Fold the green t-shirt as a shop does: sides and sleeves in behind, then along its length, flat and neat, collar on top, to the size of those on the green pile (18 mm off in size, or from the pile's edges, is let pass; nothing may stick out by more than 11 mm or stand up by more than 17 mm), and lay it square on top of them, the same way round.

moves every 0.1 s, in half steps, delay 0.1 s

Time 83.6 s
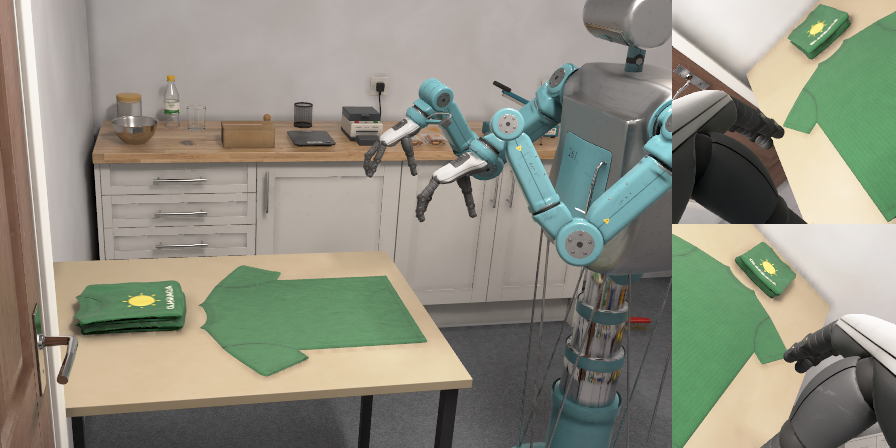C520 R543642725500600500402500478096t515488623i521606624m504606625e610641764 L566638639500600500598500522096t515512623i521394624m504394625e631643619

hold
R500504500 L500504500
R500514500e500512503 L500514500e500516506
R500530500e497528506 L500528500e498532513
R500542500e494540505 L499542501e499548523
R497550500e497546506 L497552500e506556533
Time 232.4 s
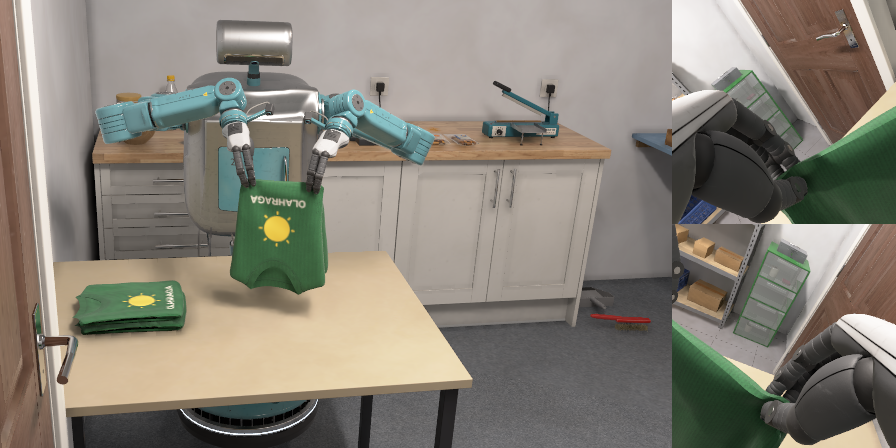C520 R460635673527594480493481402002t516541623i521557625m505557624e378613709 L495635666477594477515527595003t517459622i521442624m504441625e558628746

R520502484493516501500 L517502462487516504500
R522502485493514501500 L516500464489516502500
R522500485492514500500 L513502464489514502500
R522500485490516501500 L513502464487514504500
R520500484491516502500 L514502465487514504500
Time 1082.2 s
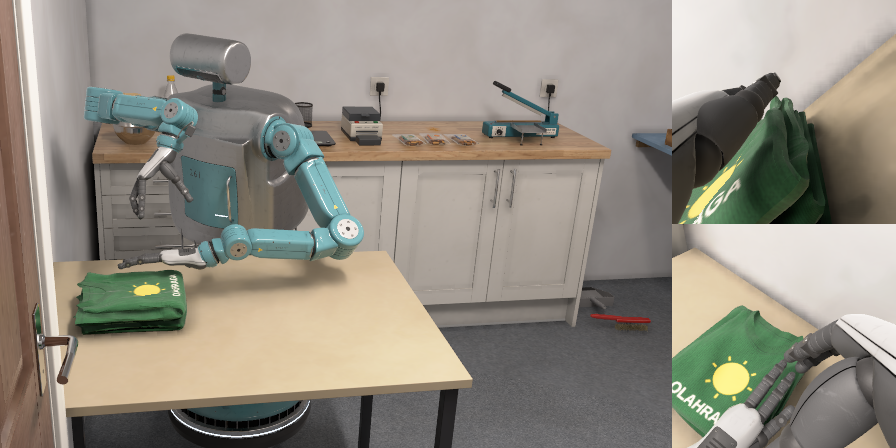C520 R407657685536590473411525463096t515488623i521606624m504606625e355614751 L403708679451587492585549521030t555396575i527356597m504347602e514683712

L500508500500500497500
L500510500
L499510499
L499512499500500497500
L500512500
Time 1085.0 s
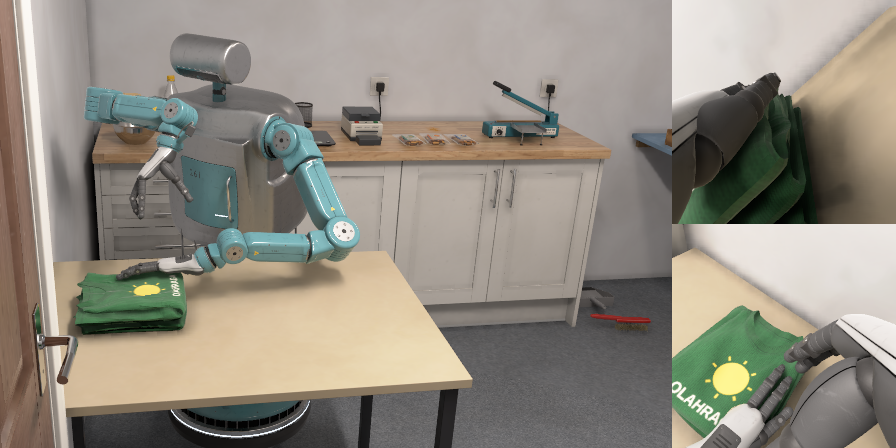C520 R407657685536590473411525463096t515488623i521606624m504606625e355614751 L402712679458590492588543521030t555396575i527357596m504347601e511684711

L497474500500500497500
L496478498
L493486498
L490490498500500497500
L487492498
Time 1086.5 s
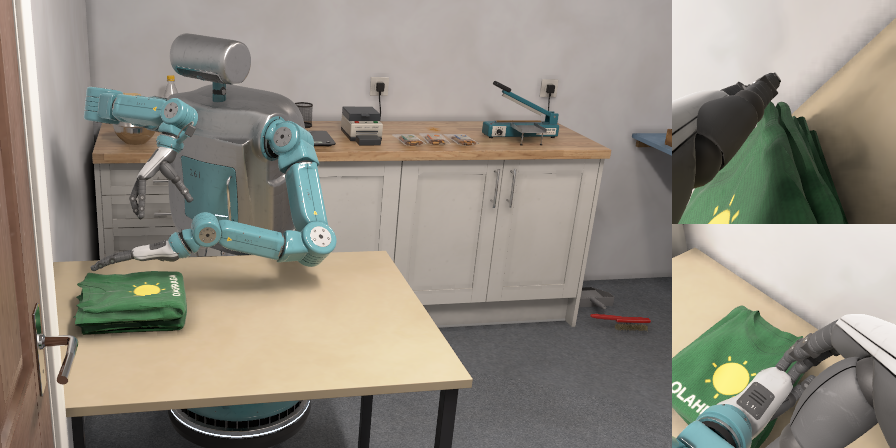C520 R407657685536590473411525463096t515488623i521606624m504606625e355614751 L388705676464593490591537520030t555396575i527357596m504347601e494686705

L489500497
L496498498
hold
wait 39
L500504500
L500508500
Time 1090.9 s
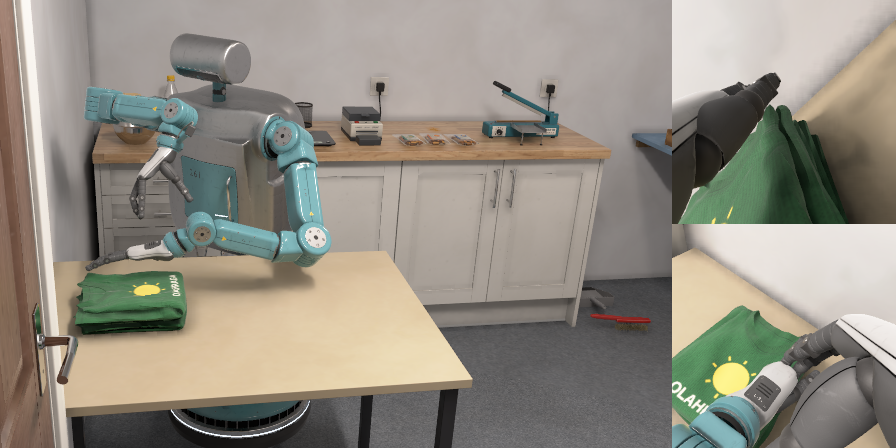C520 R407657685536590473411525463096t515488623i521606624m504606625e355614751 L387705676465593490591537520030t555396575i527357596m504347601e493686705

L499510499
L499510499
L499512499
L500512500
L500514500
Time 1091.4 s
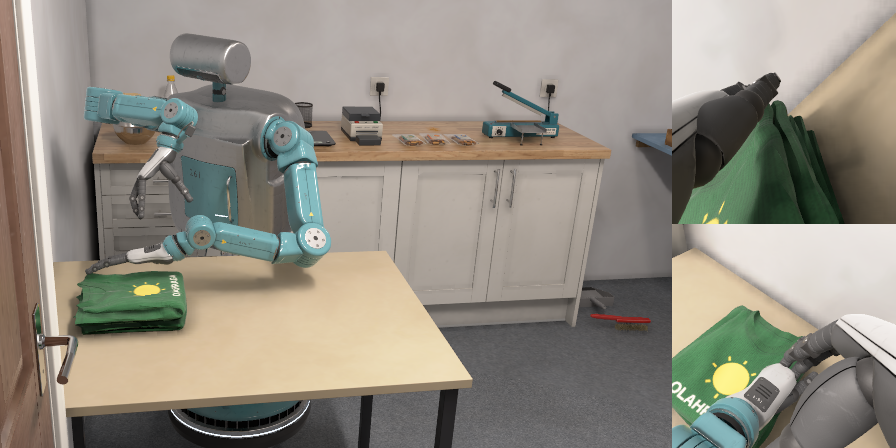C520 R407657685536590473411525463096t515488623i521606624m504606625e355614751 L387708675465593490591536520030t555396575i527357596m504347601e493687705

L500514500
L499516499
L499514499
L499514499
L499514499
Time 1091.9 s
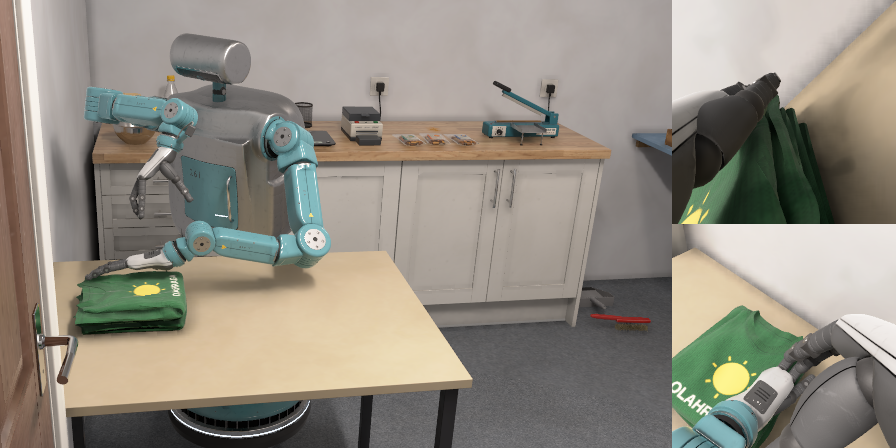C520 R407657685536590473411525463096t515488623i521606624m504606625e355614751 L386712675465593490591536520030t555396575i527357596m504347601e493688706

L500514500
L500512500
L499510499
L499508499
hold
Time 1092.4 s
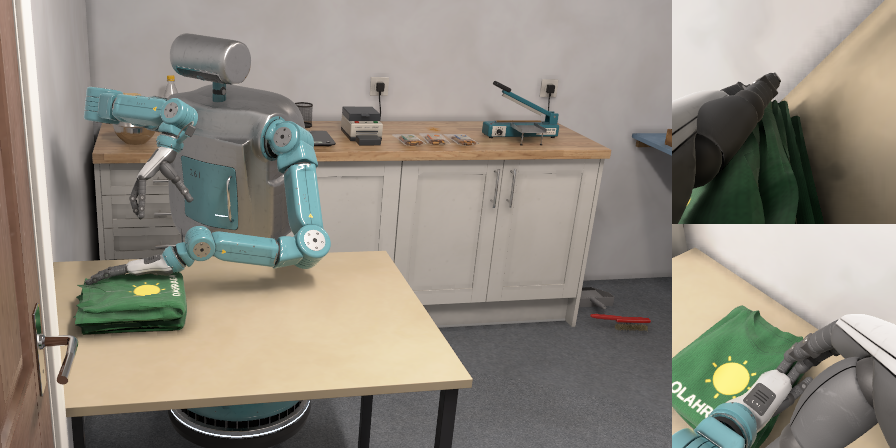C520 R407657685536590473411525463096t515488623i521606624m504606625e355614751 L386715675465593490591537520030t555396575i527357596m504347601e492688707

Li499500501m500500501
hold
hold
hold
Lm500501501
Li500501501
hold
Li501501501m500501501
hold
hold
hold
Li500501501
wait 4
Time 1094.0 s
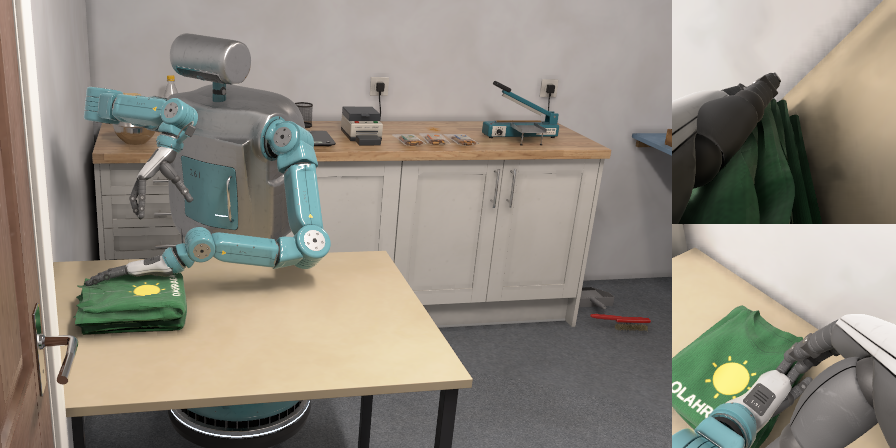C520 R407657685536590473411525463096t515488623i521606624m504606625e355614751 L386715675464593490591537520030t555396575i527357597m504347602e492688707

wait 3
L500496500
L500492500
L501488499
L501486499
L503482500m500500499
L501482501i500499499
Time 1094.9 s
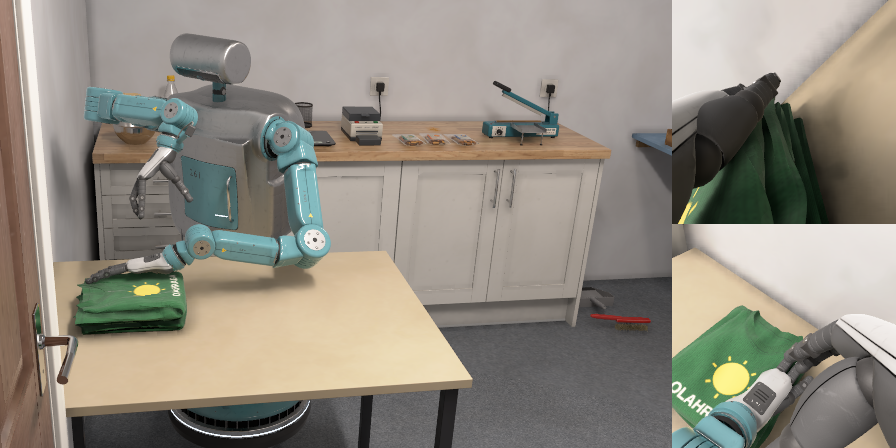C520 R407657685536590473411525463096t515488623i521606624m504606625e355614751 L386712675465593490591536520029t555396575i527357597m504347603e493688706

L500482500m500499499
L500482500499500501500
L503482500
L503484500
L500486500
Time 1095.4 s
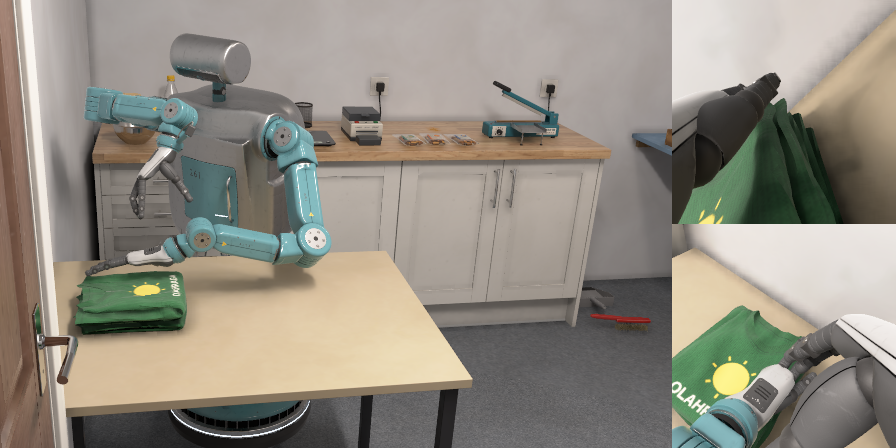C520 R407657685536590473411525463096t515488623i521606624m504606625e355614751 L387708675464593489591537520030t555396575i527356597m504346602e493686705

L500490500
L500494500
hold
hold
hold
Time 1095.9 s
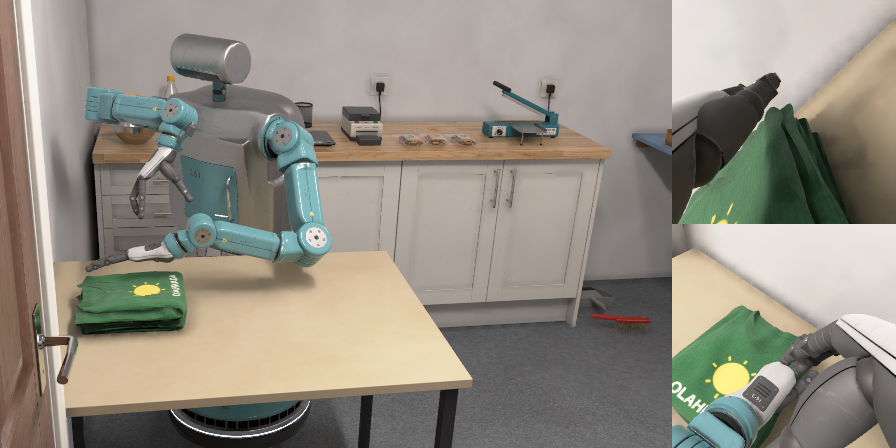C520 R407657685536590473411525463096t515488623i521606624m504606625e355614751 L387706675464593489591537520030t555396575i527356596m504346602e493686705

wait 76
L503496497504500502500
L506494492508500503500
L508494488510500502500
L509494486511500500500
L509494486513500502500
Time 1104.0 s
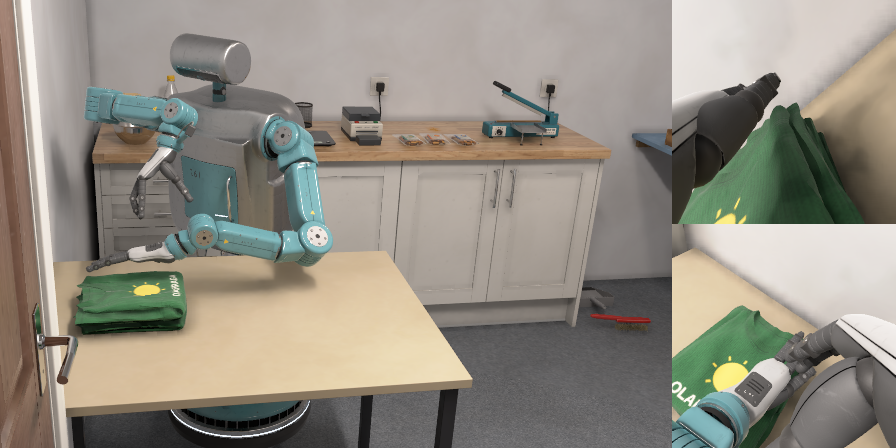C520 R407657685536590473411525463096t515488623i521606624m504606625e355614751 L388705673463593496590537522030t555396575i527356596m504346602e494684703

L510492485514500503500
L510492485514500503500
L510492485514500503500
L510492485514500503500
L512490481517500503500
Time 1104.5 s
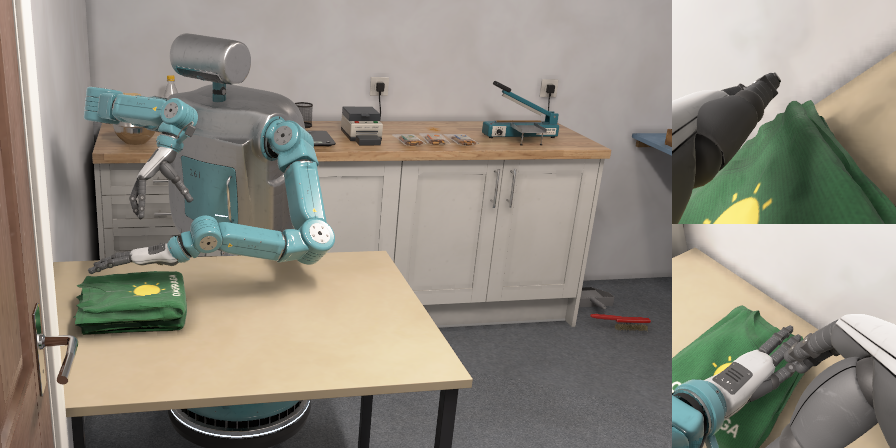C520 R407657685536590473411525463096t515488623i521606624m504606625e355614751 L391703670460592507589536527030t555396575i527356596m504346602e495682702

L512490481517500503500
L512490481517500503500
L511492482518500505500
L511492479520500504500
L509492478520500504500
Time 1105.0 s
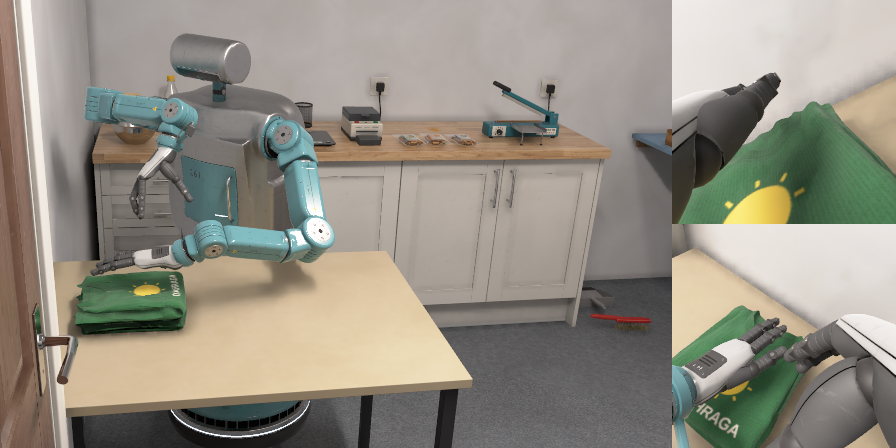C520 R407657685536590473411525463096t515488623i521606624m504606625e355614751 L394700665457588522588534532030t555396575i527356596m504346602e494680700

L509490478521498505500
L508492479522494507500
L509494478524494505500
L509494475524492505500
L509492475524492505500
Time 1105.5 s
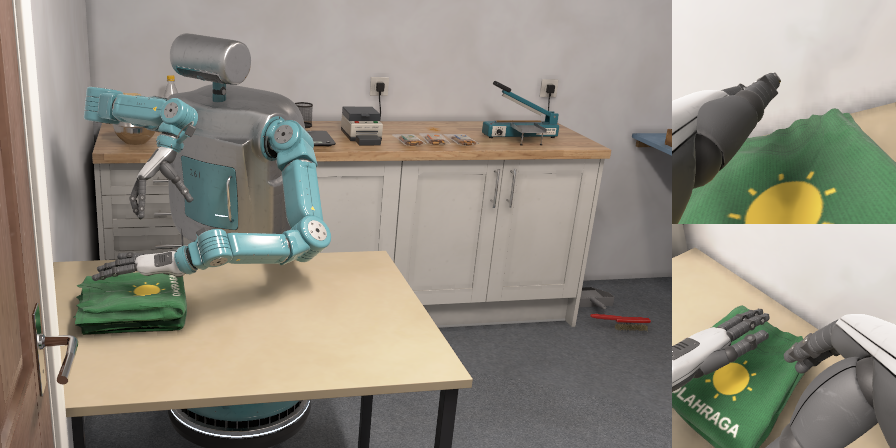C520 R407657685536590473411525463096t515488623i521606624m504606625e355614751 L396698660452579537585531543030t555396575i527356596m504346602e491679698

L509492475524492505500
L509492475524494505500
L508494476524494505500
L508494476524492505500
L508496476524492505500
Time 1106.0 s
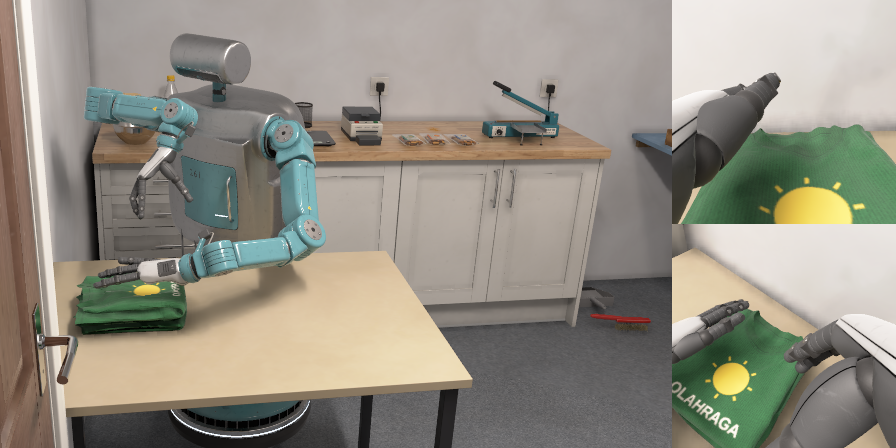C520 R407657685536590473411525463096t515488623i521606624m504606625e355614751 L398695654446567550581524554030t555396575i527356596m504346602e488678697

L508496479524494505500
L506496480524494505500
L508498482524492505500
L506498483522492507500
L505498487521494505500
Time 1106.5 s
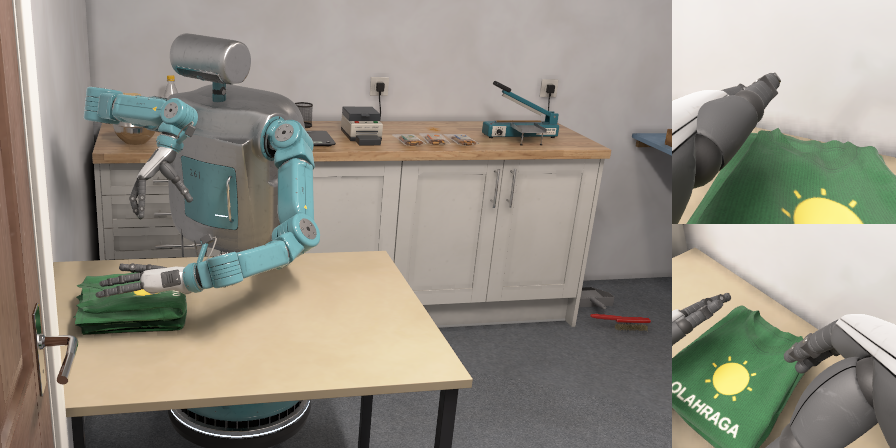C520 R407657685536590473411525463096t515488623i521606624m504606625e355614751 L399694649439552560576515563030t555396575i527356596m504346602e484677696

L503500489521494505500
L502502490521494505500
L503504492521494505500
L502506493520496504500
L500510494520498504500
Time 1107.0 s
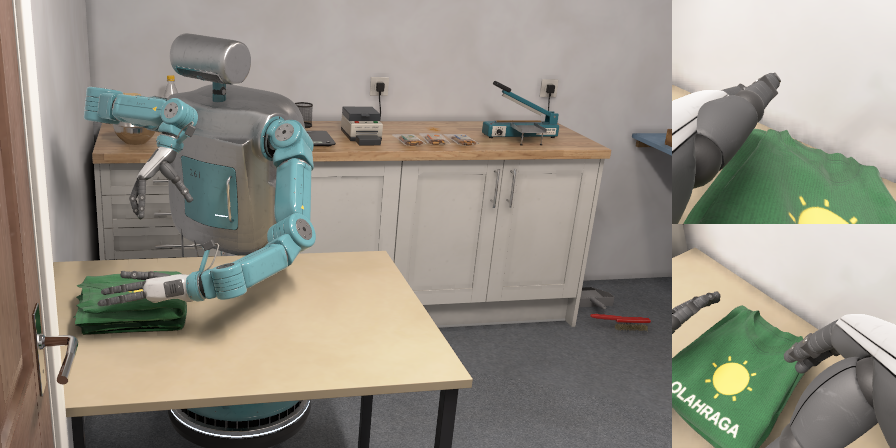C520 R407657685536590473411525463096t515488623i521606624m504606625e355614751 L400694647435538565572506569030t555396575i527356596m504346602e481677695

L502514496518498505500
L502516496517496503500
L502518496517496503500
L500516497514498503500
L500516497514498503500
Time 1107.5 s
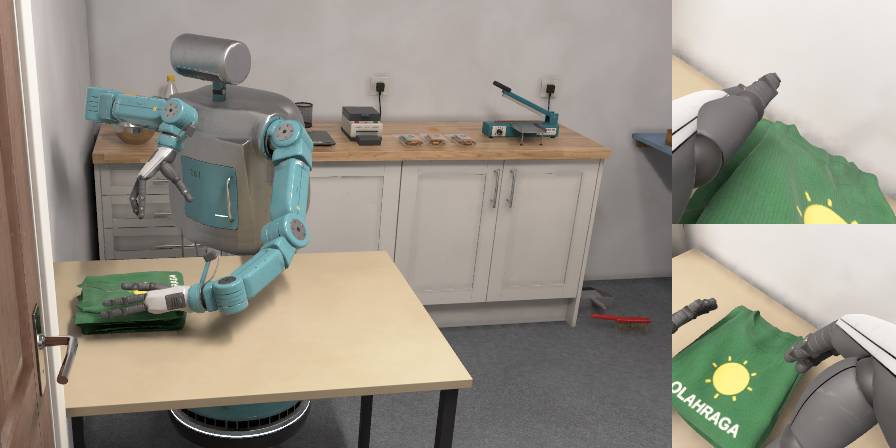C520 R407657685536590473411525463096t515488623i521606624m504606625e355614751 L400698646432525569571498571030t555396575i527356596m504346602e477676695

L501514499511498503500
L500514500511498503500
hold
hold
L500500500
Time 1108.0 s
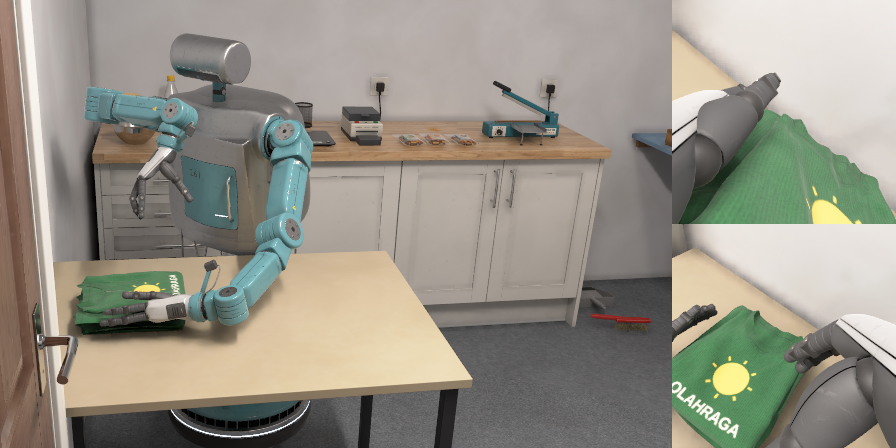C520 R407657685536590473411525463096t515488623i521606624m504606625e355614751 L400700646431519569570494571030t555396575i527356596m504346602e475676695

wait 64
L500500503
L498500504
L500502506
L500500506
L498500507
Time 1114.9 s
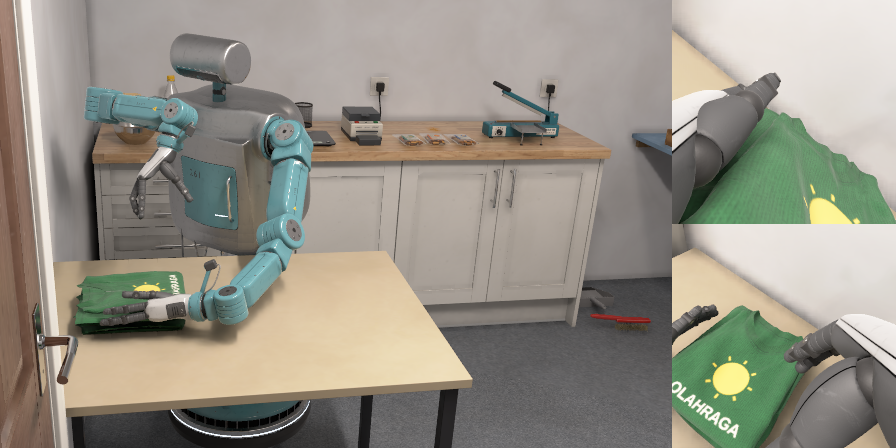C520 R407657685536590473411525463096t515488623i521606624m504606625e355614751 L400700647431519569570494571030t555396575i527356596m504346602e476678696

L498500507
L497502508
L498500507
L498500510
L500502508
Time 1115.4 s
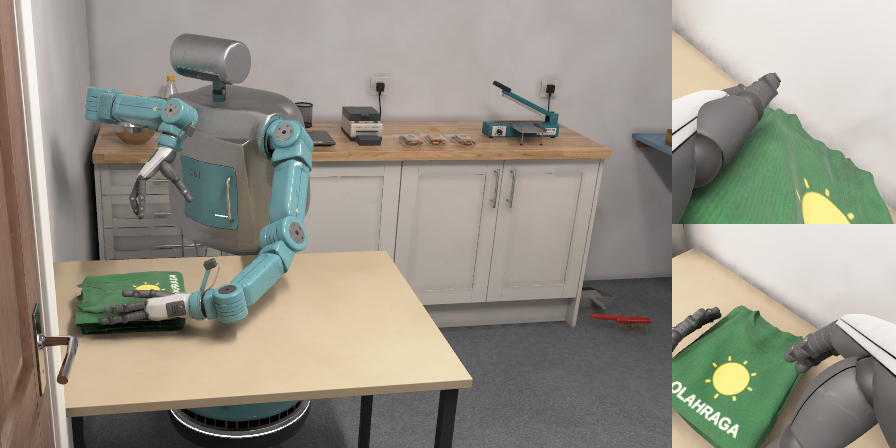C520 R407657685536590473411525463096t515488623i521606624m504606625e355614751 L399700649431519569570494571030t555396575i527356596m504346602e478680697

L497502508
L498500507
L498500507
L498500507
L498500507500500503500
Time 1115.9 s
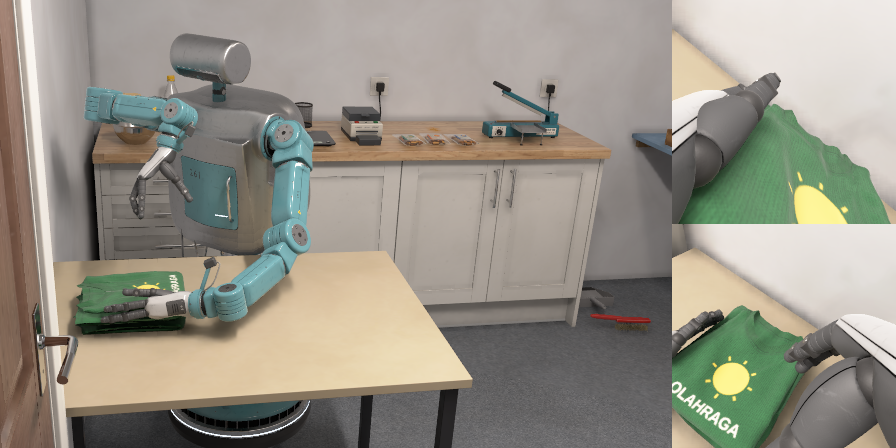C520 R407657685536590473411525463096t515488623i521606624m504606625e355614751 L399700651431519569570494571030t555396575i527356596m504346602e479682699

hold
L498500504
hold
hold
hold
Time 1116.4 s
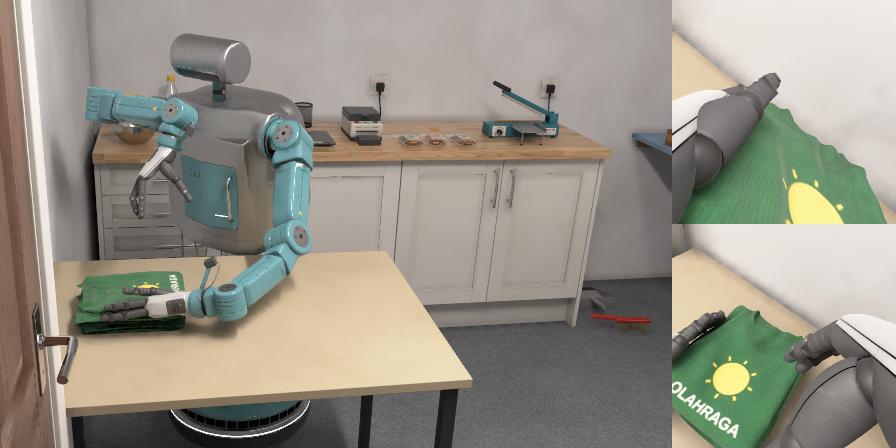C520 R407657685536590473411525463096t515488623i521606624m504606625e355614751 L399700652430518569570495571030t555396575i527356596m505346601e480682699

Lm500501501
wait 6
Lm500501502
hold
hold
Lm499501501
Lm499500500
Lm499501500
Lm499501501
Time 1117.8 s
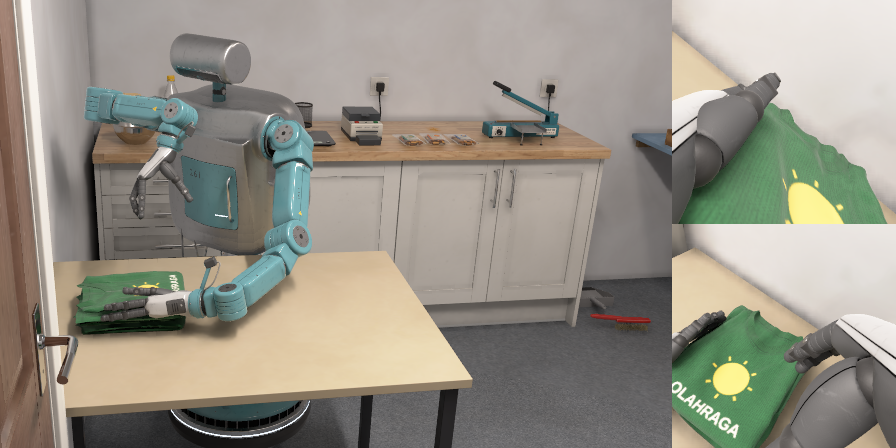C520 R407657685536590473411525463096t515488623i521606624m504606625e355614751 L399700652430518569570495571030t555396575i527356596m504346602e480682699

hold
Lm499501501
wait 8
Lm500502501
hold
hold
Lm499501502
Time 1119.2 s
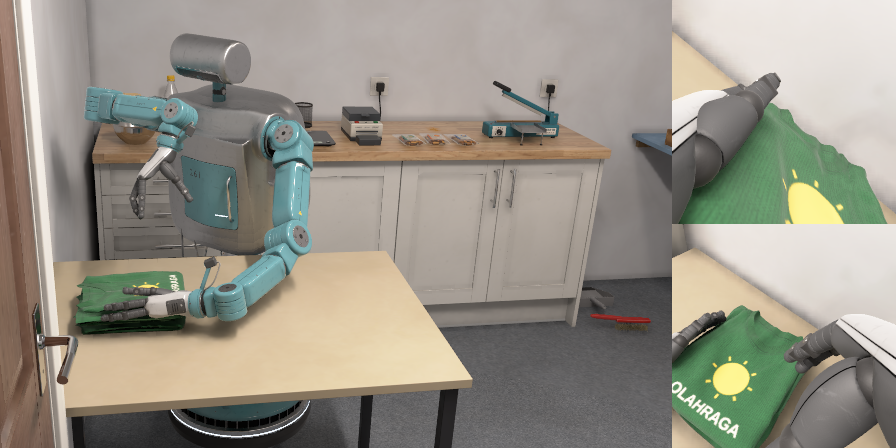C520 R407657685536590473411525463096t515488623i521606624m504606625e355614751 L399700652430518569570495571029t555396575i527356596m505348602e480682699

Lm499502503
Lm499501502
hold
Lm499500501
hold
hold
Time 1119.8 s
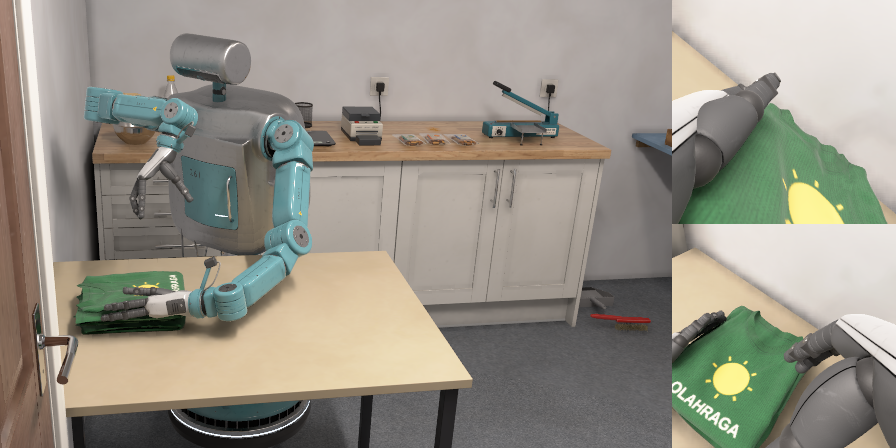C520 R407657685536590473411525463096t515488623i521606624m504606625e355614751 L399700652430518569570495572030t555396575i527356596m505347602e480682699

Lm499500500
Lm499501500
hold
hold
L499502501m499500500
L497502503500498500500
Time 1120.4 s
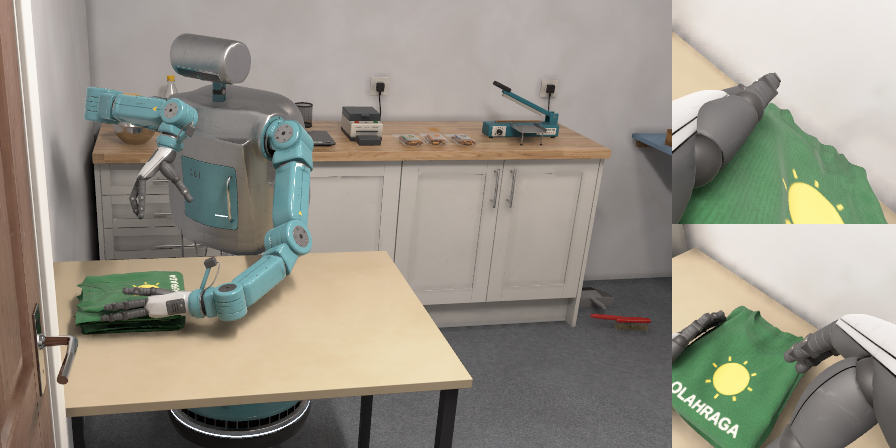C520 R407657685536590473411525463096t515488623i521606624m504606625e355614751 L399700652430518569570495571030t555396575i527356596m504347602e480682699

L498502504500496500500
L498500504500494500500
L496502504500494500500
L496502504501494501500
L497502506501496501500
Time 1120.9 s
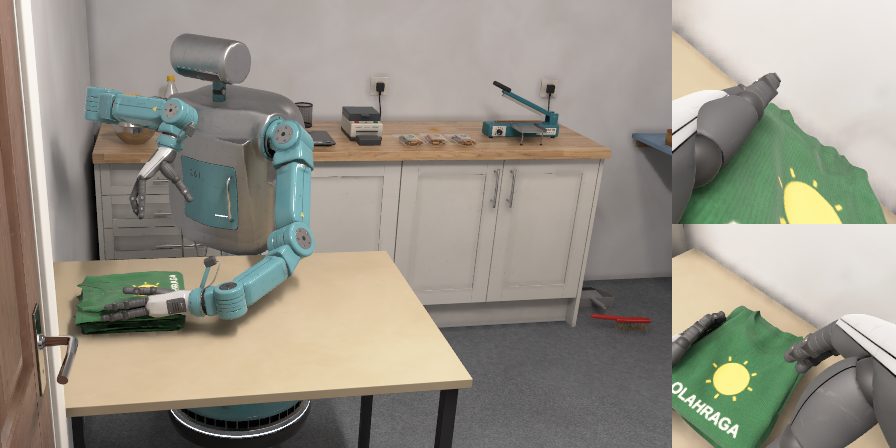C520 R407657685536590473411525463096t515488623i521606624m504606625e355614751 L398701653427518566567495574030t555396575i527356596m504346601e482685702

L495502507500494503500m499501501
L494502505499494501500m498502502
L494502505500494500500
L496502504501496501500
L497502506501496501500
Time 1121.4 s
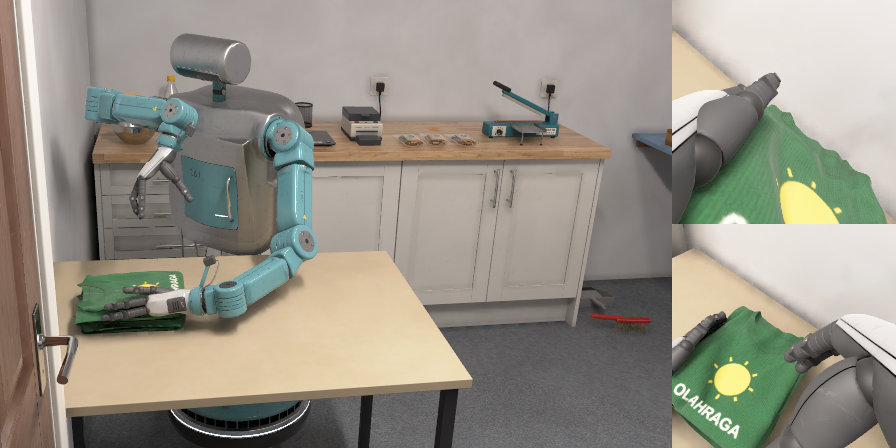C520 R407657685536590473411525463096t515488623i521606624m504606625e355614751 L397701654424517562563497578030t555396575i527356596m504347601e484688704

L497502506500496500500
L497502503500496500500m499502502
Lm499501502
hold
hold
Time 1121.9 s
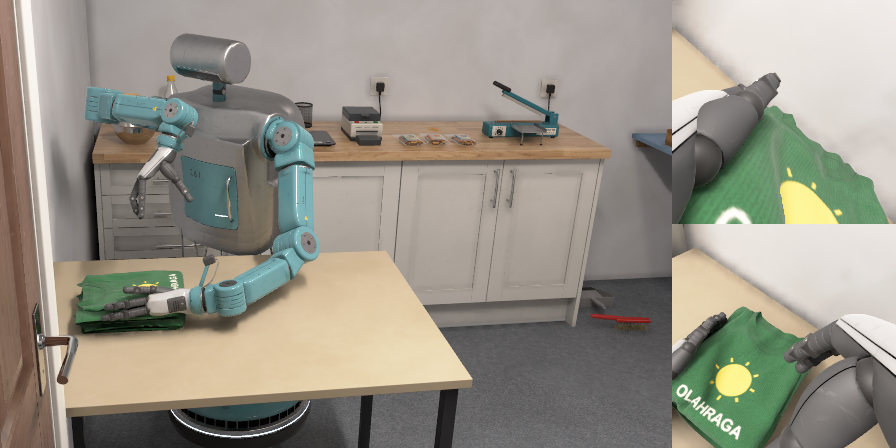C520 R407657685536590473411525463096t515488623i521606624m504606625e355614751 L396701654422517560561497579030t555396575i527356596m504347602e485689706

hold
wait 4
Lm500501500
hold
hold
hold
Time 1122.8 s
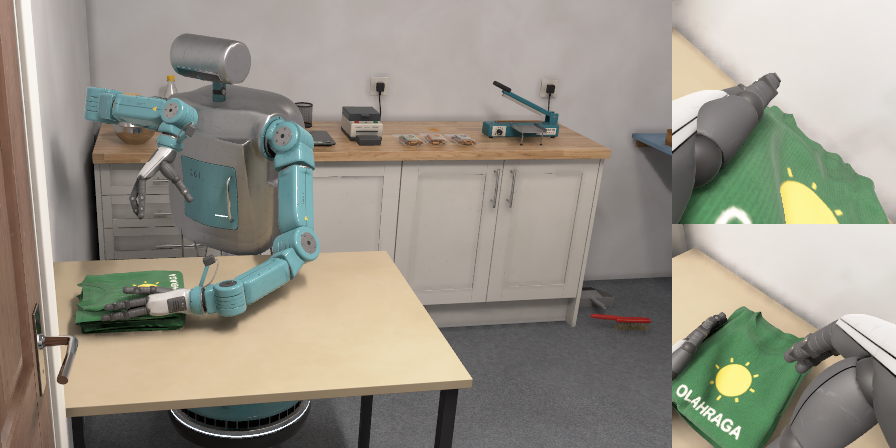C520 R407657685536590473411525463096t515488623i521606624m504606625e355614751 L396701654422517560561497579030t555396575i527356596m504347602e485689706

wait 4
L502500496
L505498490
L508498485501502499500m499500501
L509496481m500499500
L511496479
